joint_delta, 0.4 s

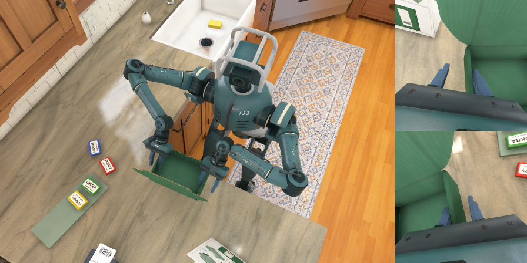R joints 130 51 -120 124 -103 63 -106, 482 -185 117, 58 6 -81, 6 -100 -3, 32. L joints 100 32 -84 123 66 -93 85, 453 68 128, 61 -4 -79, -7 -100 0, 54. Torso joints 347. Base. Camera 916 343 1402, -45 -30 -84, -53 85 -2

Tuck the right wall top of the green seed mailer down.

R470510491505444471531498 L494504480506470497494499 B500500500
